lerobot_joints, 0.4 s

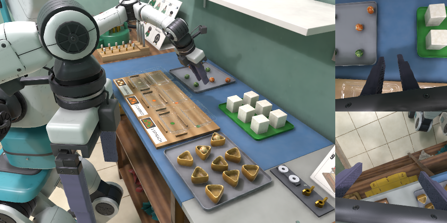R joints -6 119 32 106 -54 103 -150, 342 -376 262, 0 0 -100, 0 100 0, 128. L joints 110 55 -107 109 -109 86 92, 536 345 102, 39 31 -87, 62 -78 0, 28. Torso joints 258. Base. Camera 485 -688 616, -8 83 -55, 100 8 -1
{"right_j1.pos": -5.7, "right_j2.pos": 119.3, "right_j3.pos": 31.8, "right_j4.pos": 105.8, "right_j5.pos": -54.1, "right_j6.pos": 103.0, "right_j7.pos": -150.0, "right_grip.pos": 100, "left_j1.pos": 110.3, "left_j2.pos": 55.4, "left_j3.pos": -107.4, "left_j4.pos": 108.5, "left_j5.pos": -109.2, "left_j6.pos": 86.4, "left_j7.pos": 91.6, "left_grip.pos": 22, "t1.pos": 258.3, "forward.pos": 0.0, "left.pos": 0.0, "turn_left.pos": 0.0}

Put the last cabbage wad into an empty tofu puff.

{"right_j1.pos": -5.7, "right_j2.pos": 119.4, "right_j3.pos": 31.9, "right_j4.pos": 105.7, "right_j5.pos": -54.1, "right_j6.pos": 103.1, "right_j7.pos": -150.0, "right_grip.pos": 100, "left_j1.pos": 112.5, "left_j2.pos": 70.9, "left_j3.pos": -109.3, "left_j4.pos": 103.3, "left_j5.pos": -110.1, "left_j6.pos": 78.6, "left_j7.pos": 68.6, "left_grip.pos": 22, "t1.pos": 257.4, "forward.pos": 0.0, "left.pos": 0.0, "turn_left.pos": 0.0}
